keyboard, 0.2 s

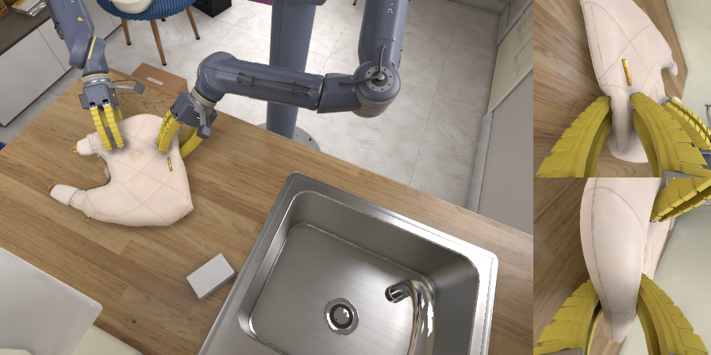R -357 701 485, 26 61 -75, 16 -79 -59, 26. L -225 699 479, -57 72 -40, -71 -68 -20, 27. Camera 1656, 3 87 50, 100 -3 0

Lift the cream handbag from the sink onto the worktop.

R> d1 f4 w2 x8 L> f4 w1 x9
